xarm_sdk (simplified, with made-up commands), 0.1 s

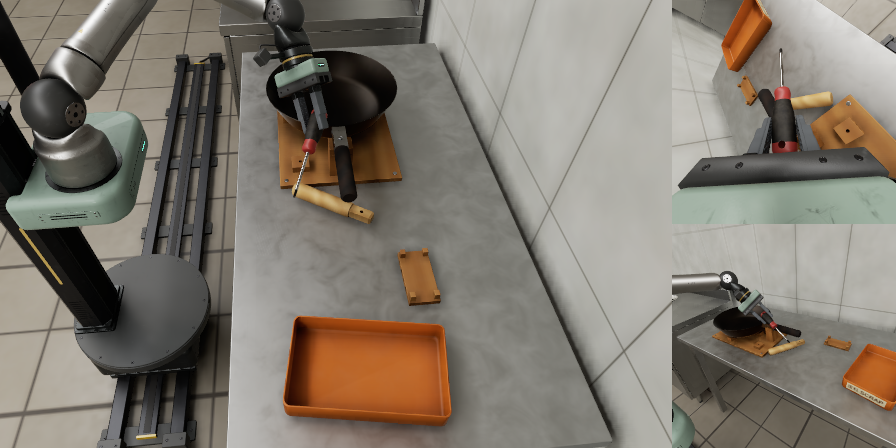R 563 -75 167, 19 -66 -73, -69 44 -57, 33. Base. Camera 519 -884 801, 7 65 -76, 99 -10 0
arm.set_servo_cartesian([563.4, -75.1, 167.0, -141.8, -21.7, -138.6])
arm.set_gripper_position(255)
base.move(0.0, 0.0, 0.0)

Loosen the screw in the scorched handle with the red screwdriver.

arm.set_servo_cartesian([600.9, -68.1, 219.1, -137.4, -5.3, -155.2])
arm.set_gripper_position(178)
base.move(0.0, 0.2, 0.0)
